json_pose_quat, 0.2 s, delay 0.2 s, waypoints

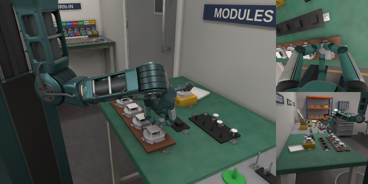R 329 175 67, -4 32 -95, 13 -94 -32, 6, tips 0 -12 151, 10 6 151, -9 5 151. Base. Camera 503 -364 429, -39 82 -42, 91 42 -2
{"arm": {"position": [0.329, 0.175, 0.067], "rotation": [0.163, -0.984, -0.065, 0.009], "gripper": 0.006, "thumb": [0.000, -0.012, 0.151], "index": [0.010, 0.006, 0.151], "middle": [-0.009, 0.005, 0.151]}, "base": [0.000, 0.000, 0.000]}

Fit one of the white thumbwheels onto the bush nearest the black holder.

{"arm": {"rotation": [0.149, -0.987, -0.066, 0.003], "gripper": 0.004, "index": [0.008, 0.005, 0.150], "middle": [-0.007, 0.003, 0.149]}, "base": [-0.001, 0.000, 0.000]}
